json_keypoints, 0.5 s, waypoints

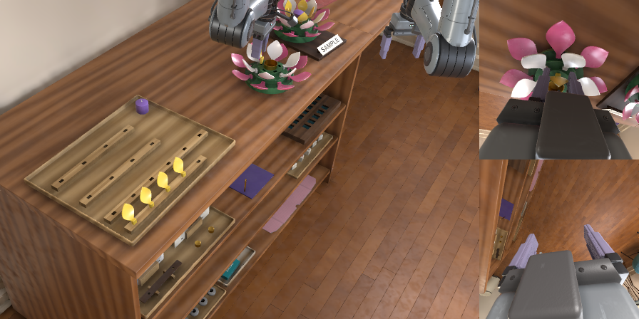R 273 -296 176, 0 0 -100, 0 -100 0, 94. L 426 102 96, 3 5 -100, 84 -54 0, 37. Base. Camera -1084 437 1071, 71 -14 -69, -14 -99 6
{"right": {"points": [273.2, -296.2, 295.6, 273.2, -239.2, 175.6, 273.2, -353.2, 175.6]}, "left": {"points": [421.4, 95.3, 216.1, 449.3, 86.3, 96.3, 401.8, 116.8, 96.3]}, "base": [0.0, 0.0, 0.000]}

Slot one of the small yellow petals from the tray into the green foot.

{"right": {"points": [273.3, -296.4, 295.8, 273.3, -239.4, 175.8, 273.3, -353.4, 175.8]}, "left": {"points": [424.3, 99.7, 205.0, 446.1, 89.6, 85.1, 405.8, 115.0, 85.0]}, "base": [-0.1, -0.1, 0.000]}
